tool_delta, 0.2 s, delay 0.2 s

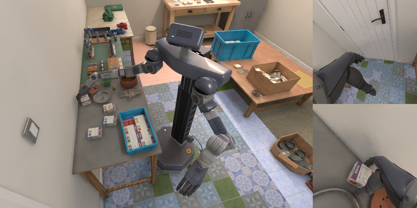R -615 1039 990, -11 99 -6, -86 -12 -50, 87, tips 15 -4 124, 24 98 126, 6 98 125, -10 40 66, -22 39 60. L 147 804 248, -18 98 4, 57 7 82, 96, tips 15 12 123, 21 -106 124, 4 -106 125, -13 -107 122, -28 -104 102. Base. Camera 1070, 1 74 67, 100 -1 0

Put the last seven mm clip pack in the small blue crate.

R499500501500500500492t500505500i500496500m500494500r500501499l500500499 L500500500500500500500 B500500500
